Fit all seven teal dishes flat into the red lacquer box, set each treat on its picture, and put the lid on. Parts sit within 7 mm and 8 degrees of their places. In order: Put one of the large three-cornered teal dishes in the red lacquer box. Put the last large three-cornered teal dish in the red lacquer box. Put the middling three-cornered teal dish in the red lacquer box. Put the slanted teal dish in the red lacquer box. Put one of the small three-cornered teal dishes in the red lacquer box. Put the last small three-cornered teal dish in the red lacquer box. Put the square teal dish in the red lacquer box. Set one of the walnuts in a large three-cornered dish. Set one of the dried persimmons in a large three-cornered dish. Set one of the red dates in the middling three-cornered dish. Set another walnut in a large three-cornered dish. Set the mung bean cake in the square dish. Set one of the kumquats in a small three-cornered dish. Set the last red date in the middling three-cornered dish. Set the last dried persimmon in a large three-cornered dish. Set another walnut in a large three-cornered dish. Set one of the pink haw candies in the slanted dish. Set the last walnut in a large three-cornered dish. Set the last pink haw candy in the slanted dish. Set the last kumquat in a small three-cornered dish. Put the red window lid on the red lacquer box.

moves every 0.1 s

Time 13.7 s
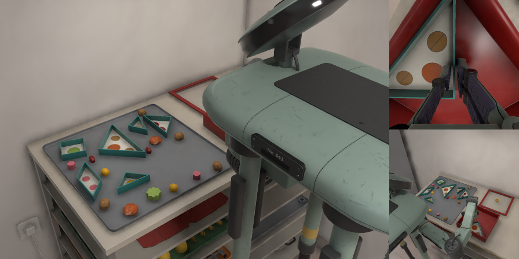C534 R548710559502600499401502517012e616653501

hold
R500499500
R500492500
R500482500500500500504
R493473498500502500500
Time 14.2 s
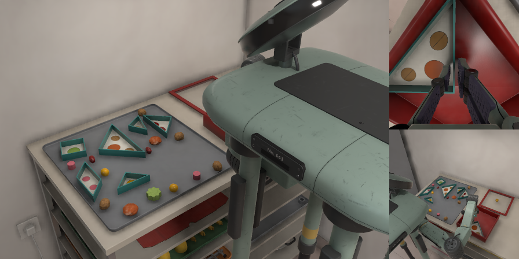C534 R548705559502600499401502517015e615651501

R484469496500506500500
R466472493500512500500
R449479489500518500500
R438487486500521500500
R435493486500523500500
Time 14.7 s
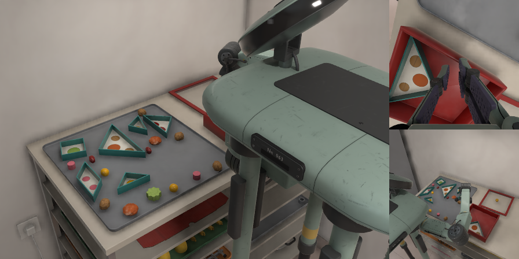C534 R528694554502600499408502540017e606640511

R433497485500524501500e460484538
R433499485500524501500e457494540
R432501485500524501500e453502542
R433503485500524501500e449503539
R432504485500525501500e444506537
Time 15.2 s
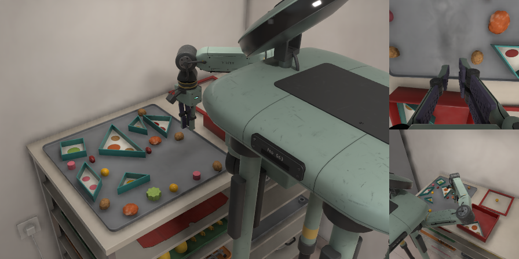C534 R488694545501600499438502578017e581636532

R432505485501524501500e440506532
R433506486501524501500e439500524
R433506486501524501500e437506521
R432507485501524501500e434509517
R433510485501524501500e434506510
